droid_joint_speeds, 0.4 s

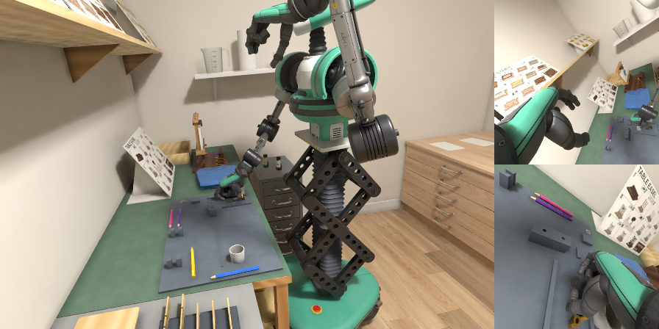R joints 26 22 -68 101 -10 -89 89, 397 -37 764, 3 -2 -100, 93 -37 4, 19, tips 17 24 106, 17 70 107, 6 44 75, -10 40 66, -22 39 60. L joints 30 59 41 120 117 -98 -8, 300 303 1326, 30 -40 -87, -51 70 -50, 57, tips 15 -11 124, 23 -83 126, 6 -82 126, -10 -40 66, -21 -39 59. Torso joints 318. Base. Camera 488 1039 1315, -16 -93 -34, -98 19 -8

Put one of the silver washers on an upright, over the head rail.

[0.00, 0.01, 0.00, 0.01, 0.00, 0.00, 0.00, 0.88, 0.000, 0.013, -0.001, 0.000, -0.014, -0.001, 0.000, 0.000, 0.000, 0.000, 0.000, 0.000, 0.000, 0.000, 0.000, 0.00, 0.00, 0.00, 0.00, 0.00, 0.00, 0.00, 0.41, 0.000, 0.000, 0.000, 0.000, 0.000, 0.000, 0.000, 0.000, 0.000, 0.000, 0.000, 0.000, 0.000, 0.000, 0.000, 0.000, 0.000, 0.000, 0.000]
